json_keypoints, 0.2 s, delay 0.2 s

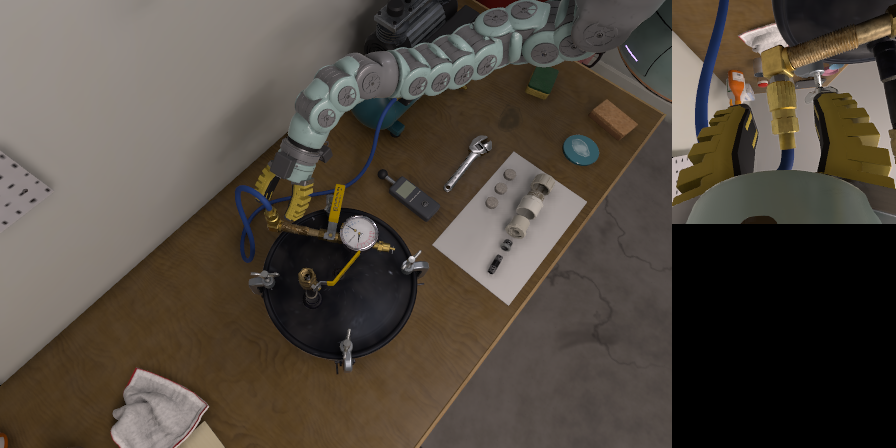R 804 191 397, 46 57 -68, -77 63 1, 45. Camera 736 533 1112, -4 -38 -92, -99 11 0
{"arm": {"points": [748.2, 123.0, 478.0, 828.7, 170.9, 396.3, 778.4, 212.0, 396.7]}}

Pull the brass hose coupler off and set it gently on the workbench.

{"arm": {"points": [763.5, 142.3, 456.3, 842.2, 192.2, 375.3, 797.4, 229.3, 375.4]}}
